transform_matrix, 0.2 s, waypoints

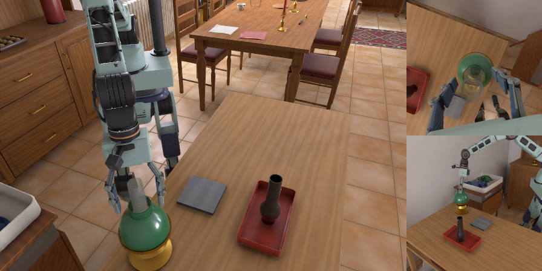R 698 0 1007, 17 0 -98, 0 -100 0, 90. Camera 1181 65 1560, -78 16 -61, 21 98 -2
matrix: 0.985 -0.001 0.174 0.698 -0.001 -1.000 0.002 0.000 0.174 -0.003 -0.985 1.007; gripper: 0.090

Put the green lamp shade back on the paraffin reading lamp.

matrix: 0.985 -0.001 0.175 0.698 -0.001 -1.000 0.003 0.000 0.175 -0.003 -0.985 1.038
